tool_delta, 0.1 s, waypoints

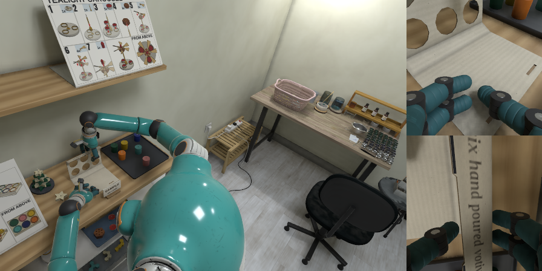R -391 908 917, -10 99 10, -77 -14 62, 32, tips 0 -24 145, 12 25 146, -12 24 147. L -357 984 787, -5 51 86, 100 0 6, 5, tips 0 12 145, 12 -11 147, -12 -9 146. Base. Camera 1807, 11 60 79, 98 -17 0

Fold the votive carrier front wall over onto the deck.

R498517502501501500490t500506501i500495501m500494501 L502490511500499499501t500500500i500500501m500498501 B500500500
